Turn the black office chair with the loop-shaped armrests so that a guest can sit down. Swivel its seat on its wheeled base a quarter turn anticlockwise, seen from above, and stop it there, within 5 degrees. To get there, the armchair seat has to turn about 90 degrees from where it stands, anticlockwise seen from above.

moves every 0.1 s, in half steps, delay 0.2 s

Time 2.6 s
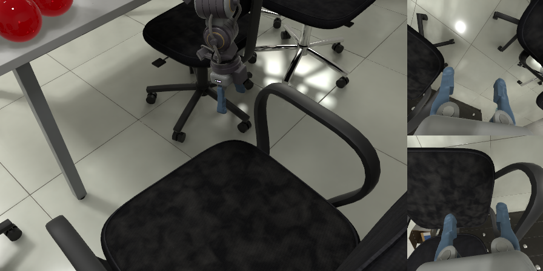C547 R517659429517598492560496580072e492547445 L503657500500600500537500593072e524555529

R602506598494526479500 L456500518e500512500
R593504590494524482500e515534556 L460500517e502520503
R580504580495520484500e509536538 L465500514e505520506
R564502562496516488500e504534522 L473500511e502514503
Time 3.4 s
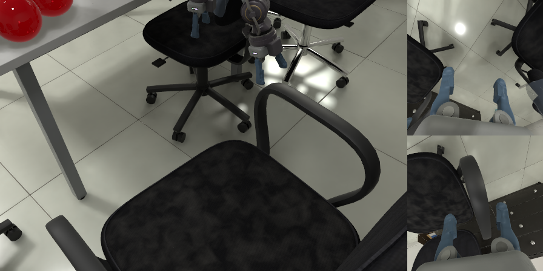C547 R542660453530593481575489565072e496556459 L492657504500600500537500593072e523559529

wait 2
R500500500
R500506497
R501518494
R506536491
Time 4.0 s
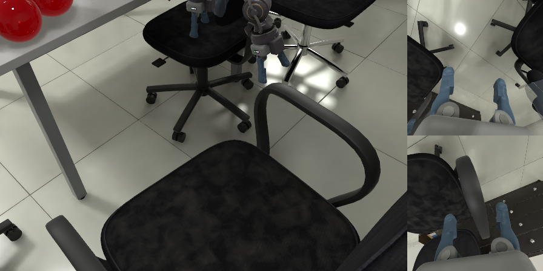C547 R543660453531593481576489564072e496556459 L492657504500600500538500593072e523559529

R510554487500498500500
R515562486
R518562487
R514552489500500500486
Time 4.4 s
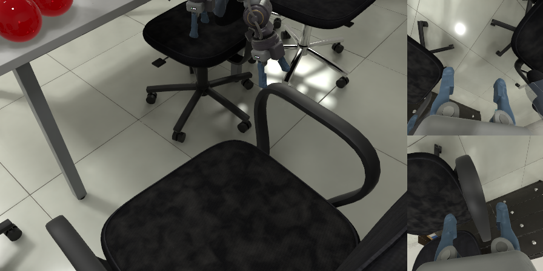C547 R544666452530593481575489565072e495565459 L492657504500600500538500593072e523559529

R511540492
R508526494500500500460
R506516498499500498460
R504508499499500498460
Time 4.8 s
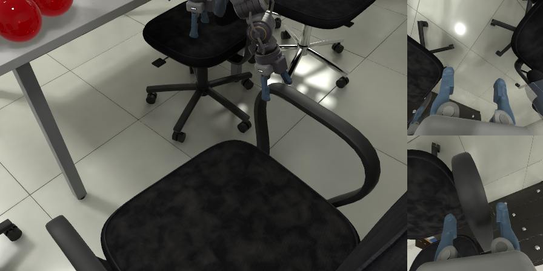C547 R546674450530593481575489565069e493575460 L492657504500600500538500593072e523559529

R502504499500500500460
R502500499500500500460
R498500497500500500460
hold
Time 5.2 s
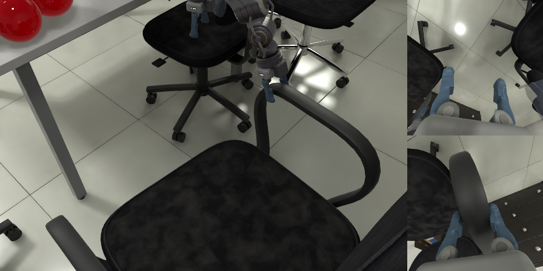C547 R547676450531593481575489565039e493576460 L492657505500600500537500593072e523559529

hold
hold
R485500504500494500500
R471500512500490500500
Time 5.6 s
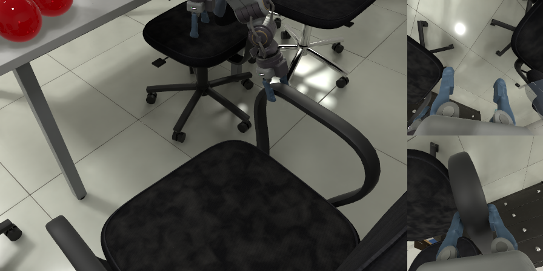C547 R547676450531593481575489565039e493576460 L492657505500600500538500593072e523559529

R447500520500482500500
R427500525501476502500
R402500529500468503500e507450472
R383500531500462503500
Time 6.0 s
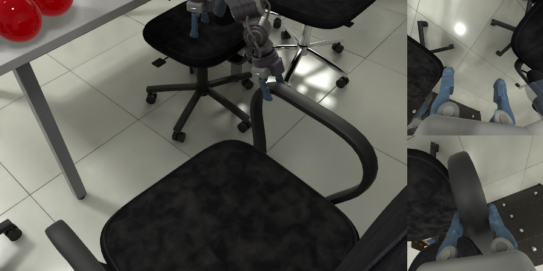C547 R542676452533593483571488570039e494571459 L492657504500600500538500593072e523559529

R369500526498458504500
R364500520498458504500
R363500511498458504500
R361500502498458504500
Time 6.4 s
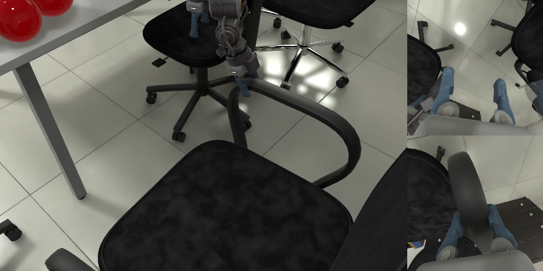C547 R526675457536593490556487582039e495565455 L492657505500600500538500593072e523559529

R360500493497458502500
R359502486497458502500
R360502478497458502500
R361502469497458502500
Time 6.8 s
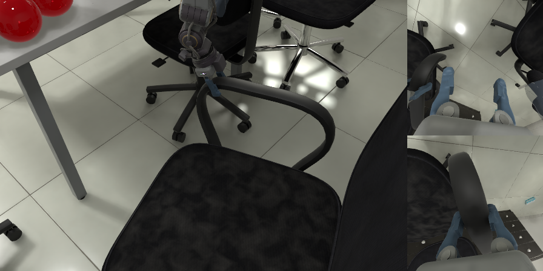C547 R501675458537593501531487594039e494564452 L492657504500600500538500593072e523559529

R364502460497458502500
R365502451496458501500
R367502440496458501500
R371502432496458501500
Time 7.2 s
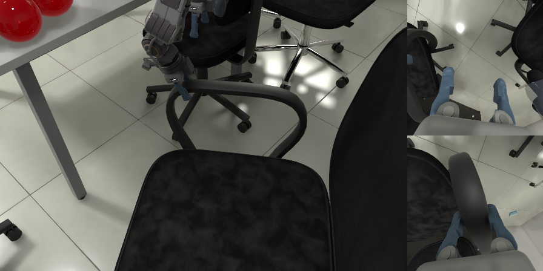C547 R480675453535593510506487599039e491574448 L492657504500600500538500593072e523559529

R375504424498458501500e421564409
R379504416498458501500e408538389
R386504408498458501500e400512378
R391504402497458500500e395494381
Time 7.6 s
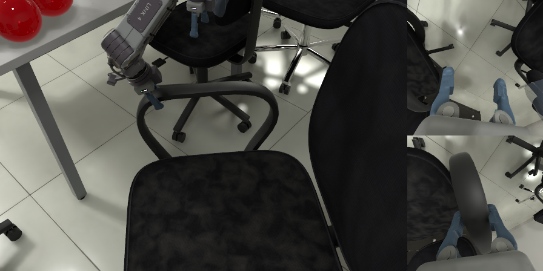C547 R462675445533593517484488598039e483583440 L492657505500600500538500593072e523559529

R399504396497458500500e396484396
R408504392497458500500e400480415
R419504393497460500500e407482433
R431504399494464499500
